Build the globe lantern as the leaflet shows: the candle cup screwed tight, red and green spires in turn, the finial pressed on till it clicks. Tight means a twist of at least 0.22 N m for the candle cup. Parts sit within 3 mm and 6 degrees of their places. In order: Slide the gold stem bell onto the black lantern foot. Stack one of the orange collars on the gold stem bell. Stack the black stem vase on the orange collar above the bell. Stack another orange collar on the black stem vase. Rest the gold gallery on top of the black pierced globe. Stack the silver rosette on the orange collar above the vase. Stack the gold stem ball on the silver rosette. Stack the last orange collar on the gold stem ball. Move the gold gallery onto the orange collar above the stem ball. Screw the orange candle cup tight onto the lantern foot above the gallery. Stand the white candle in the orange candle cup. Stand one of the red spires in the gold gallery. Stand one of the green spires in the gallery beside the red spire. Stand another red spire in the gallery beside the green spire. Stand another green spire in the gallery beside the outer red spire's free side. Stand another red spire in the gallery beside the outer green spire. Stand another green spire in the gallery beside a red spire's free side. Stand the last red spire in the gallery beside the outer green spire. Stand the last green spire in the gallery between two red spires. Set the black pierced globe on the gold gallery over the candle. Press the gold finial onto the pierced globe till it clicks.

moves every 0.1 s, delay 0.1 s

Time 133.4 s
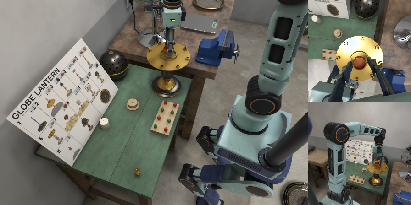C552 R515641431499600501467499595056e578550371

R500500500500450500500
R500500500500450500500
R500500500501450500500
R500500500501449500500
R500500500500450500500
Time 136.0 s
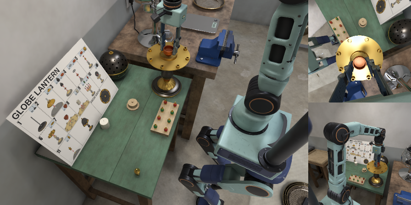C552 R515641431500600501433499574045e578550372

R499500500499550501500
R499500500499551501500
R499500500499551500500
R499500500499551500500
R499500500499550501500
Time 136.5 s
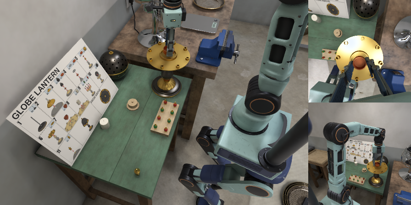C552 R515641430500600501514499599045e578550371

R499500501499551501500
R499500501499551501500
R499500501499550501500
R499500501499551501500
R499500501499550502500
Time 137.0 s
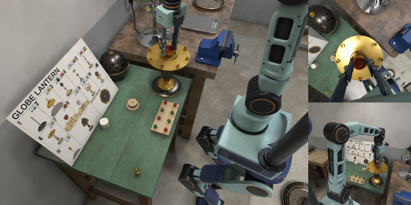C552 R515641430501600501590499544045e577550371

R500500501500551502500
R500500501500550502500
R500500501500551501500
R500500501500550501500
R500500501500551501500
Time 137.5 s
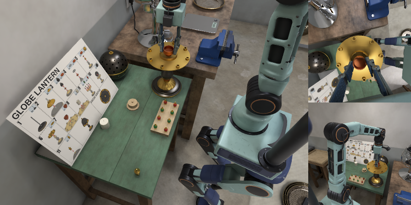C552 R515641430500600500582500443044e577550371

R500500501500551501500
R500500501500551501500e499500496
R500500501500550501500
R500500500501551500500
R500500500500550500500
